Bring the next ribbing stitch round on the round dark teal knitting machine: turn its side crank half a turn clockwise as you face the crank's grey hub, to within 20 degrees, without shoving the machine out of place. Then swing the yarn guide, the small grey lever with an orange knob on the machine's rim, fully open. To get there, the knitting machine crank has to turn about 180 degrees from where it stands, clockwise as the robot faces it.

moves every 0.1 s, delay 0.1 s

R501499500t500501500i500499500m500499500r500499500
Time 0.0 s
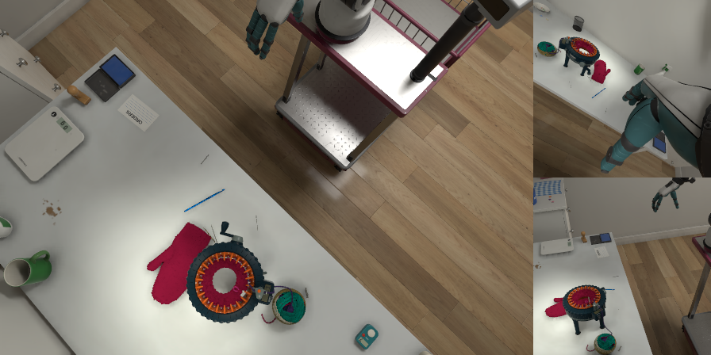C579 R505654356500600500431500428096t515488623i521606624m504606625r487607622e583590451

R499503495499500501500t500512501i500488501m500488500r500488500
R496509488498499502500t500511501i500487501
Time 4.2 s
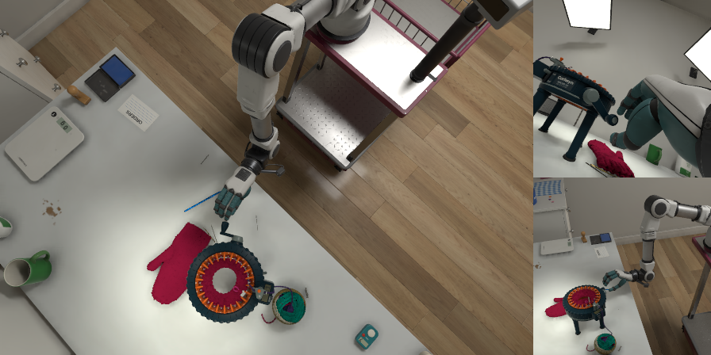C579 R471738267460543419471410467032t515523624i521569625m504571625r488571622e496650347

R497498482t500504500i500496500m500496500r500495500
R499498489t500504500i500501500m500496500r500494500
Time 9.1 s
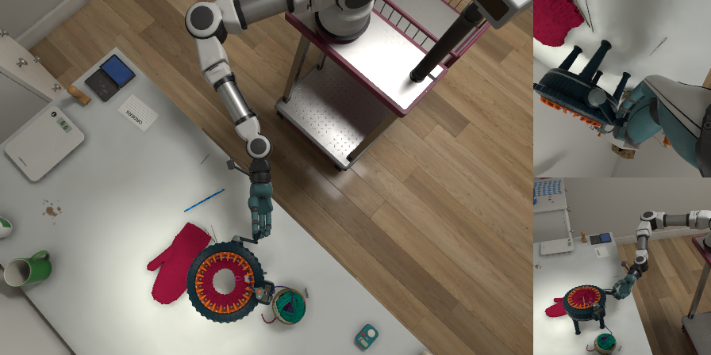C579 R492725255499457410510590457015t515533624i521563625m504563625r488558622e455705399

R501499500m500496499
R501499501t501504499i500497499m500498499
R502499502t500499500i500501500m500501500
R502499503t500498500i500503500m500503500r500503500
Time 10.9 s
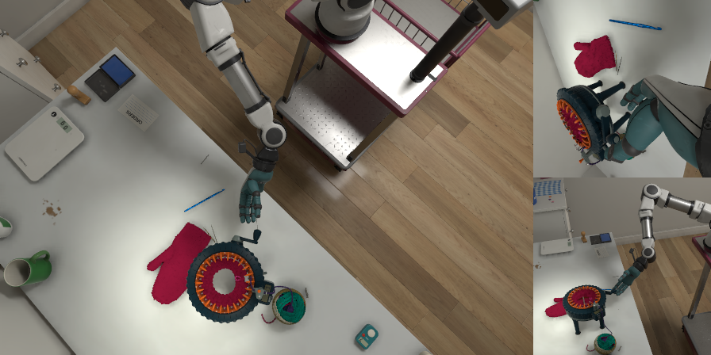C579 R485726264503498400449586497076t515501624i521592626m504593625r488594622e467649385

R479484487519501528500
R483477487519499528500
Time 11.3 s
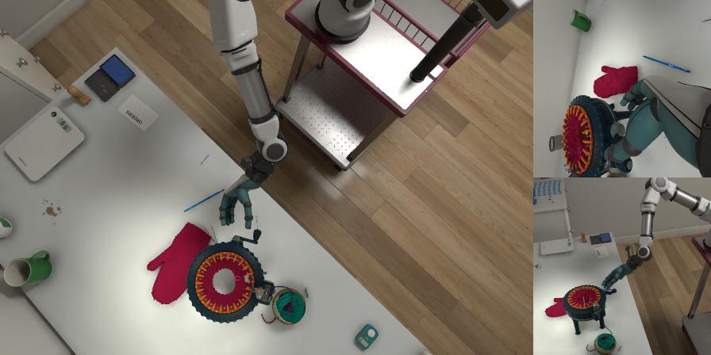C579 R477722260499521402423562514076t515501624i521592626m504593625r488594622e482633375

R498469486518497522500
R503470485517495519500
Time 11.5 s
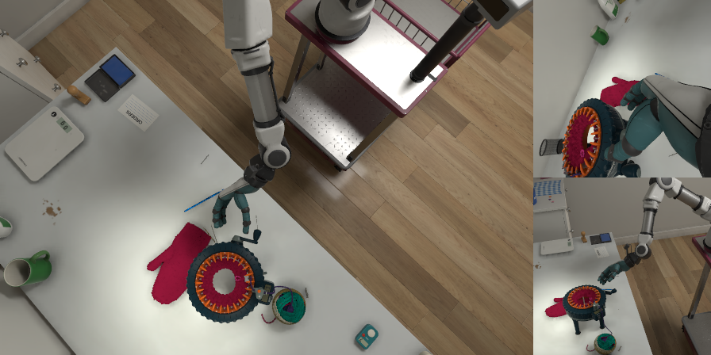C579 R475716257496533406413545519076t515501624i521592626m504593625r488594622e491626371

R506471482516494517500
R508474478514494514500
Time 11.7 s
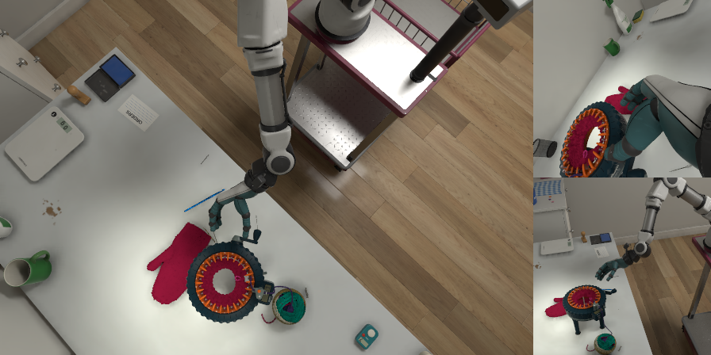C579 R476710254494546411406526520076t515501624i521592626m504593625r488594622e502620367

R510476472513493512500
R511478465512491510500
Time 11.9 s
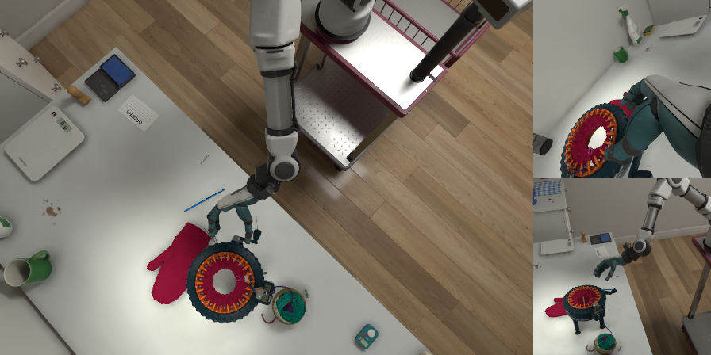C579 R477705249493553416403515518076t515501624i521592626m504593625r488594622e507619364

R510481460510491509500
R507486456510492509500e507520474
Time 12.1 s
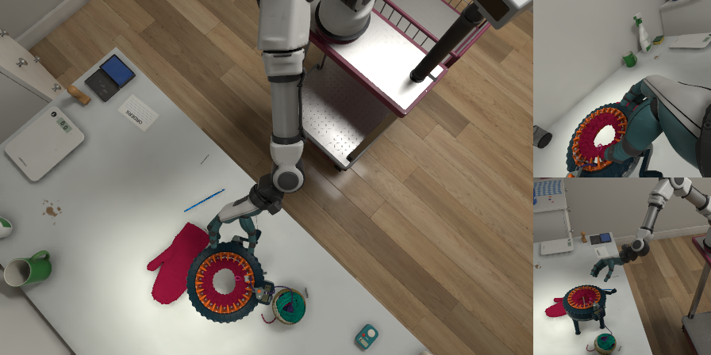C579 R479702244494558419401509514076t515501624i521592626m504593625r488594622e508619362

R505493455510494510500e506527469
R502501463511498510500
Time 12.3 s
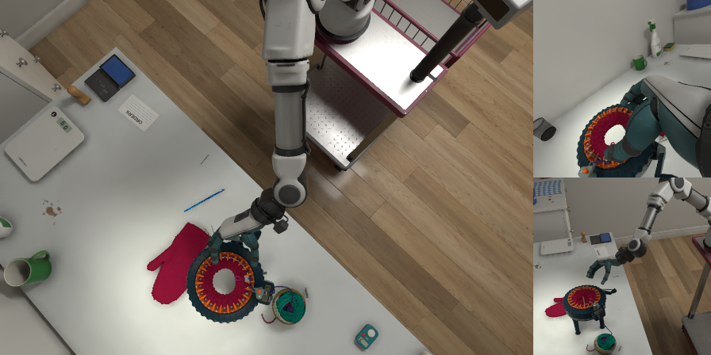C579 R481699232495565424400500507076t515501624i521592626m504593625r488594622e511625354

R501506474510501509500
R500507486509502507500
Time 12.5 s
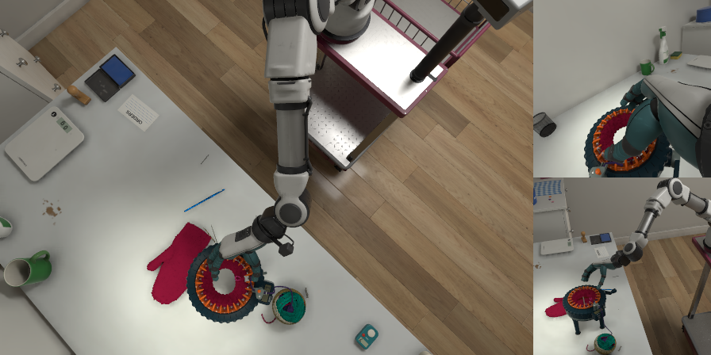C579 R481700227492569428400495506076t515501624i521592626m504593625r488594622e512628351

R500506493506502505500
R501503498503501503500
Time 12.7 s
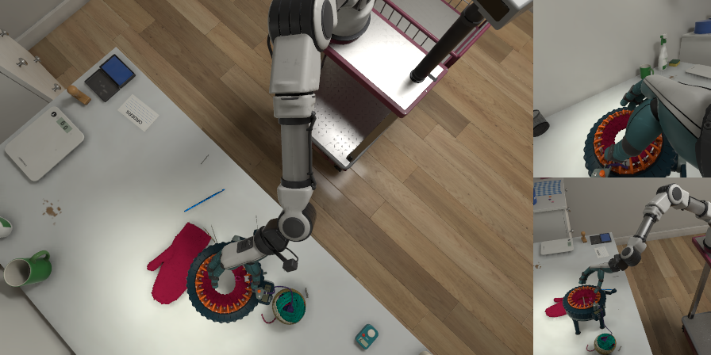C579 R480702223487573433401489507076t515501624i521592626m504593625r488594622e514632346

hold
hold
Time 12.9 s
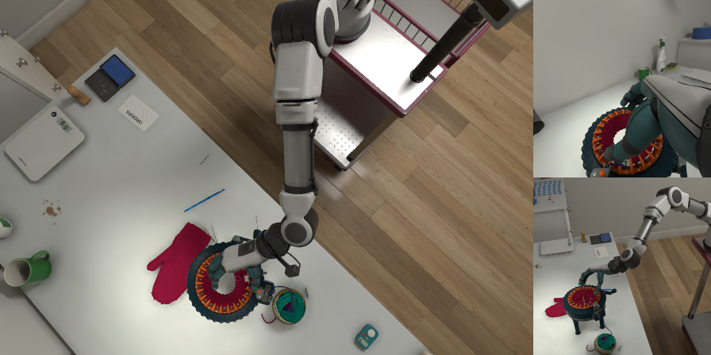C579 R480703223485575435401486508076t515501624i521592626m504593625r488594622e515634345

hold
R500503499
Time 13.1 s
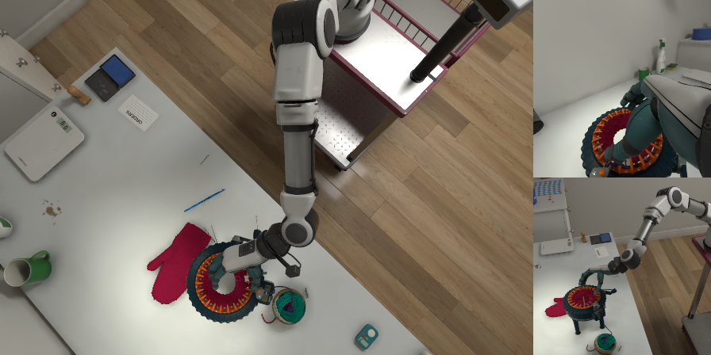C579 R481703223485574435401486508076t515501624i521592626m504593625r488594622e515634345

R500509497
R500513496
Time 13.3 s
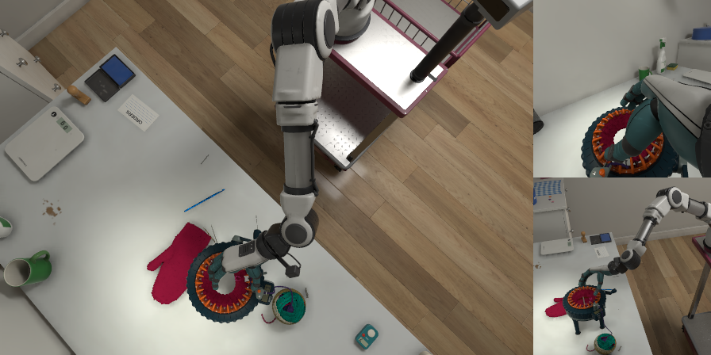C579 R480705222485574435401486508076t515501624i521592626m504593625r488594622e515635344

R500512497
R502510498
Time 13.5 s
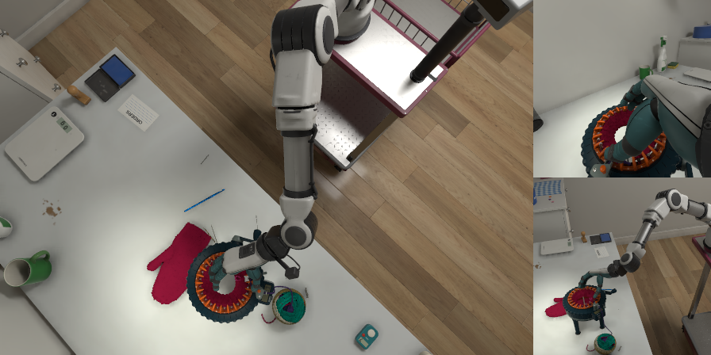C579 R480707221485574435401486507076t515501624i521592626m504593625r488594622e515636343

R506506499
R510501501
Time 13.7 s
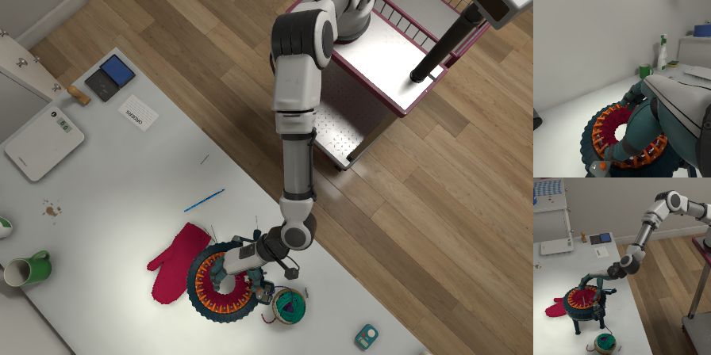C579 R481710221485574435401486508076t515501624i521592626m504593625r488594622e515638342

R512499502
R513498500
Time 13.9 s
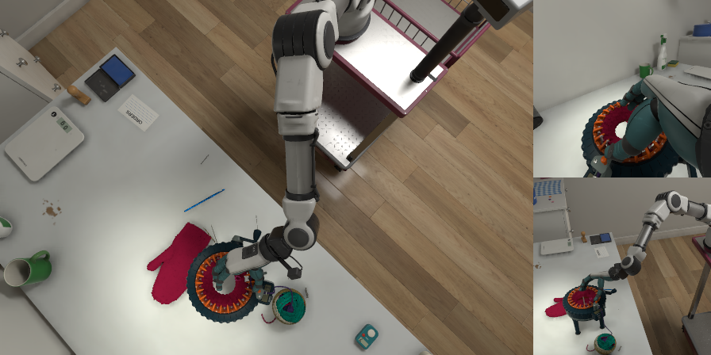C579 R482710221484574435401486508074t516504624i521592626m504593625r488594622e516638342

R513499497t499496500
R509499495t499495500
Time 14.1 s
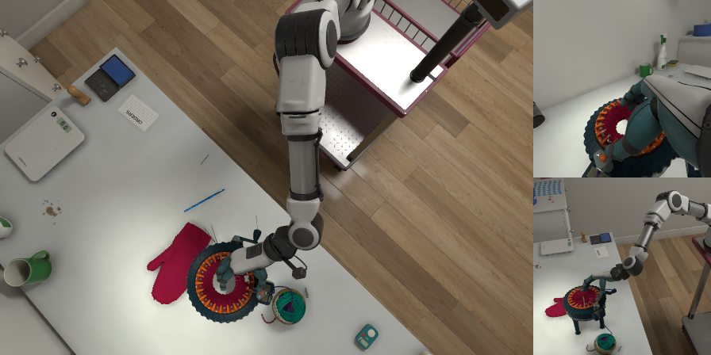C579 R485710221485574435401486508073t515504624i521592626m504593625r488594622e517638341

R506499494t499495500
R503498494t500496500
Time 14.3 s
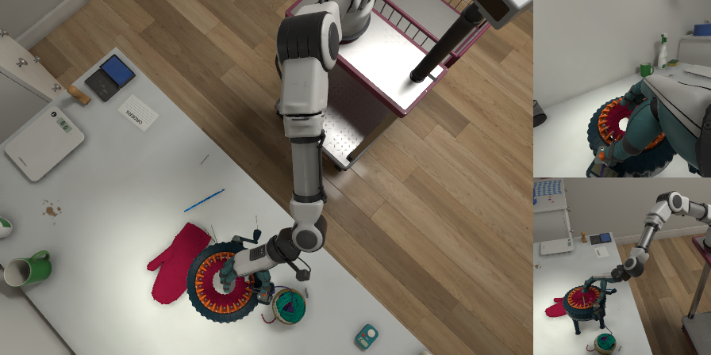C579 R487710220485574435401486507077t514501624i521592626m504593625r488594622e518638341

R502498494t501498500
R501499496
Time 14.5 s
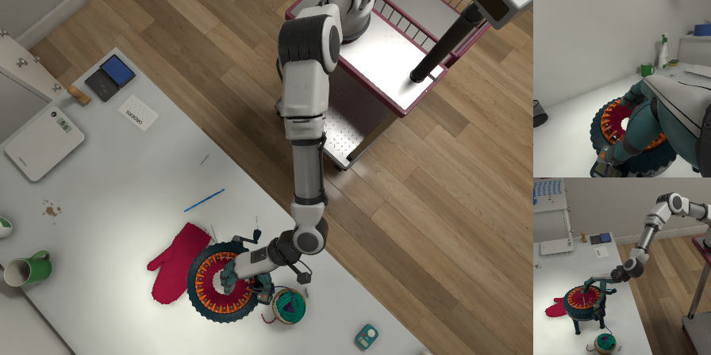C579 R487710218485574435401486508078t513499624i521592626m504593625r488594622e518639340

R500498497t502500500
R500498499
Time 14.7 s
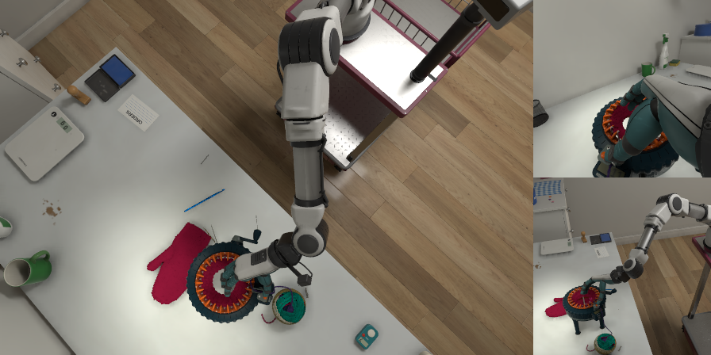C579 R487710217485574435401486507079t514498624i521592626m504593625r488594622e518640339

Rt502501500
Rt502502500
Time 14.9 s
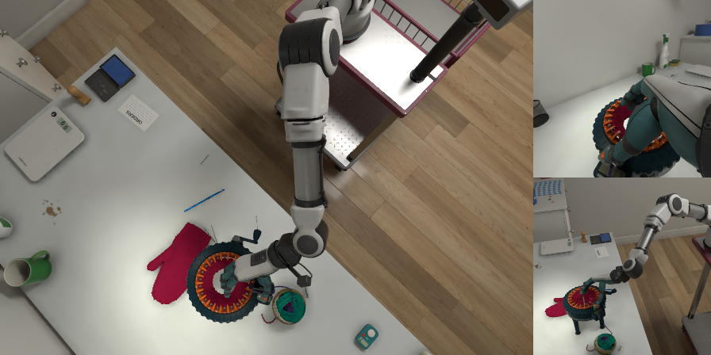C579 R487710217485574435401486507078t514499624i521592626m504593625r488594622e518640339

Rt503502500
hold
R501495504
R503490510t502502501
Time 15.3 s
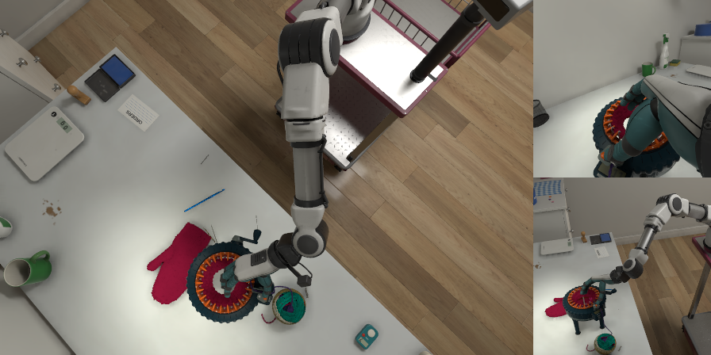C579 R487709218485574435401486507077t516500624i521592626m504593625r488594622e518640339

R505482518
R507474525t499500500
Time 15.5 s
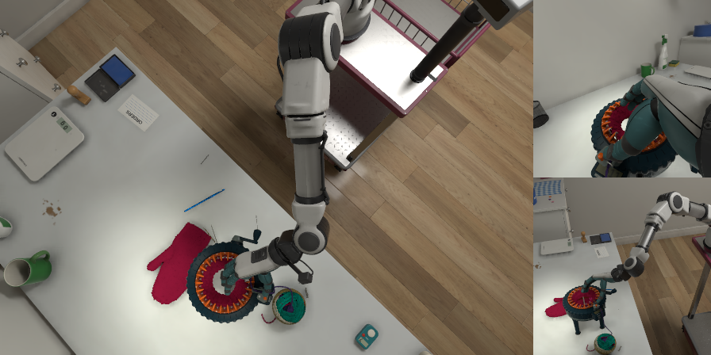C579 R488708220485574435401486508077t517501625i521592626m504593625r488594622e518638340

R508465532
R509462535
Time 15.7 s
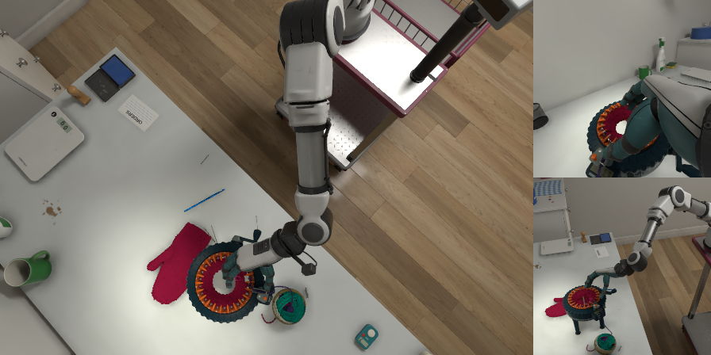C579 R489702225485574435401486508076t516501625i521592626m504593625r488594622e519632344

R509466531t499500500
R507474523
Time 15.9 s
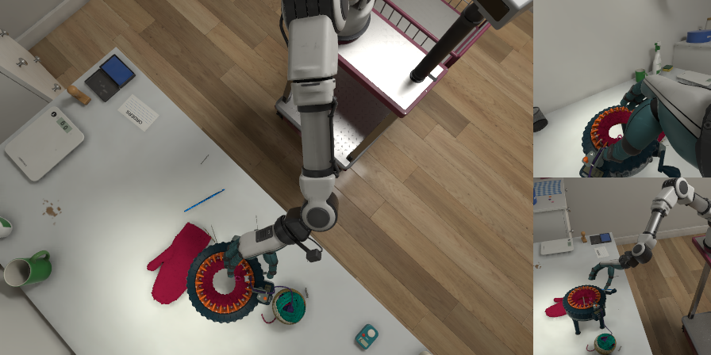C579 R491693234485574435401486508077t516501624i521592626m504593625r488594622e520620354

R504486512
hold
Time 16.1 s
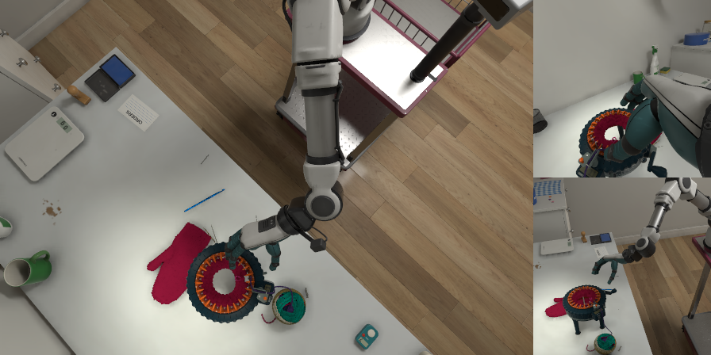C579 R492690236485574435401486508077t515501624i521592626m504593625r488594622e520617356

R500499501
hold
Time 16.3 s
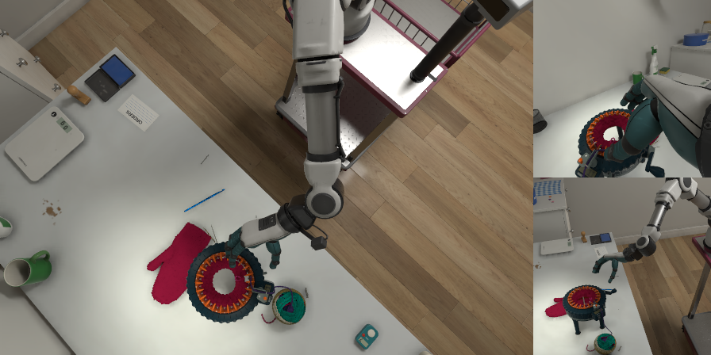C579 R492690236485574435401486508077t515501624i521592626m504593625r488594622e520617356

hold
hold
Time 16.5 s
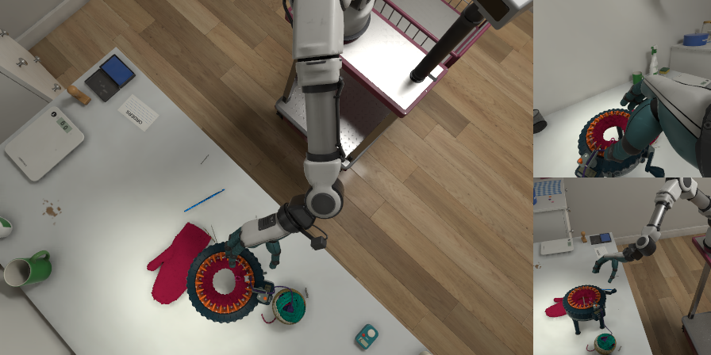C579 R491690237485574435401486508077t515501624i521592626m504593625r488594622e520617357

hold
hold
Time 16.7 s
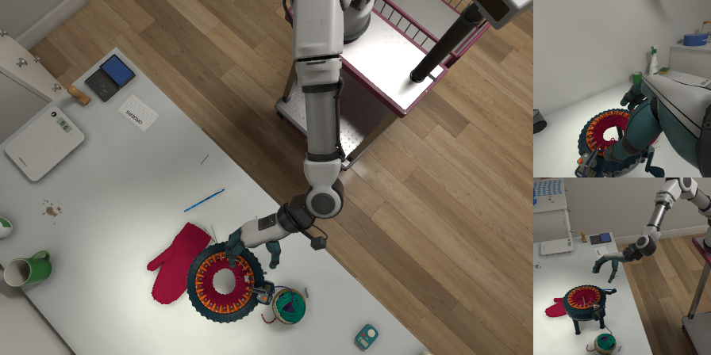C579 R491690237485574435401486508077t515501624i521592626m504593625r488594622e520617357

hold
hold
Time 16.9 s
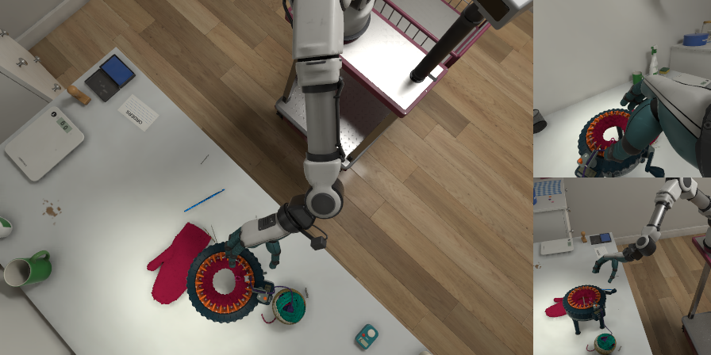C579 R491690237485574435401486508077t515501624i521592626m504593625r488594622e520617357

done
